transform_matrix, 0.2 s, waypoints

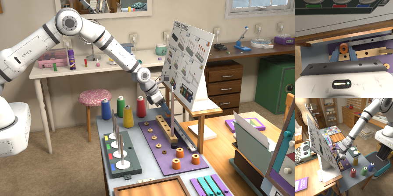R 793 -15 94, 54 -5 -84, -14 -99 -2, 29. Camera 355 -1150 671, 26 88 -39, 95 -30 -3
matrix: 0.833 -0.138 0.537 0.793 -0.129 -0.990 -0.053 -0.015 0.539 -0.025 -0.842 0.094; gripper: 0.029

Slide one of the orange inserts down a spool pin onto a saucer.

matrix: 0.843 -0.139 0.520 0.768 -0.128 -0.990 -0.056 -0.036 0.522 -0.020 -0.852 0.108; gripper: 0.024
